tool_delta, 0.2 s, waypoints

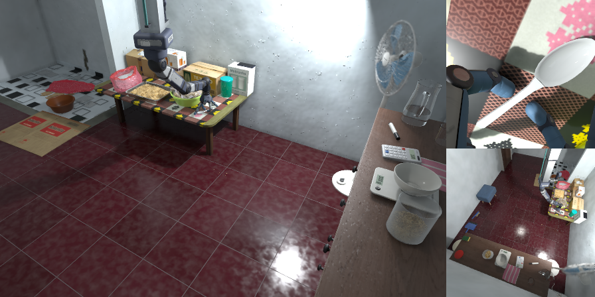R -117 1167 2125, 0 100 0, -65 0 76, 23, tips 0 -19 132, 113 0 131, 0 20 132, -111 0 133. Base. Camera 1172, 1 59 81, 100 -2 0

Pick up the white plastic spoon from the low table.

R500499511500500500500t500500501i502500498m500501500r495500496 B500500500
